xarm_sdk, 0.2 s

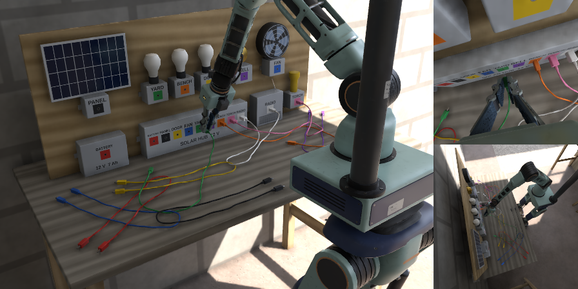R 639 48 86, 49 -1 -87, -2 -100 0, 11. Base. Camera -566 803 684, 75 -50 -43, -56 -83 -3
arm.set_servo_cartesian([639.4, 47.5, 86.0, -179.8, -29.1, -1.3])
arm.set_gripper_position(66)
base.move(0.0, 0.0, 0.0)

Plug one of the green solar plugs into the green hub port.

arm.set_servo_cartesian([644.0, 47.1, 81.9, -179.7, -29.1, -1.3])
arm.set_gripper_position(0)
base.move(0.1, 0.0, 0.0)
